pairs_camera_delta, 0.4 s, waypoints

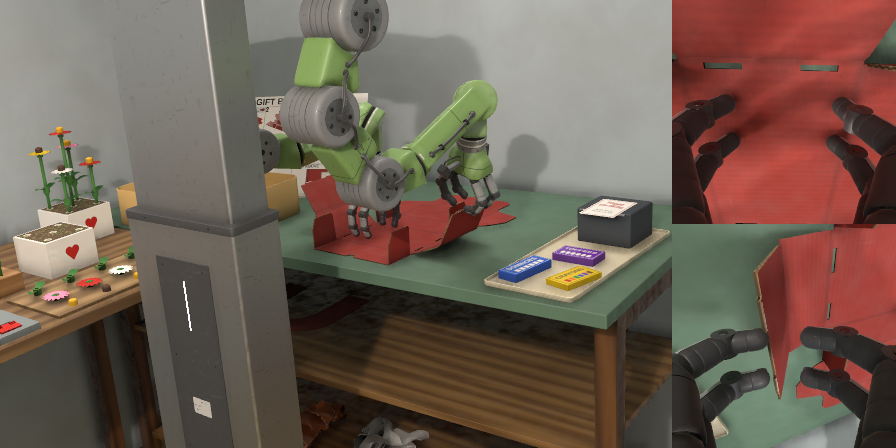R 276 -38 1851, 2 81 59, -68 -42 60, 22, tips 18 -18 130, 18 20 131, -18 21 131, -18 -20 131. L 94 6 2067, 9 95 29, 68 -27 68, 78, tips 18 47 147, 18 -48 147, -18 -47 147, -18 47 147. Base. Camera 629, -9 -95 -29

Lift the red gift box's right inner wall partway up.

R: position x=-64 y=-46 z=+43 rotation rx=-2.7 ry=-7.2 rz=+6.2 grip=-2 thumb thumb_x=+0 thumb_y=+1 thumb_z=+0 index index_x=+0 index_y=+0 index_z=+0 middle middle_x=+0 middle_y=+0 middle_z=+0 ring ring_x=+0 ring_y=+0 ring_z=+0 | L: position x=-1 y=+10 z=+2 rotation rx=+0.0 ry=-0.2 rz=-0.2 grip=-15 thumb thumb_x=+0 thumb_y=+0 thumb_z=+0 index index_x=+0 index_y=+5 index_z=+1 middle middle_x=+0 middle_y=+4 middle_z=+0 ring ring_x=+0 ring_y=+0 ring_z=+0 | base forward=+0 left=+0 turn_left=+0.0
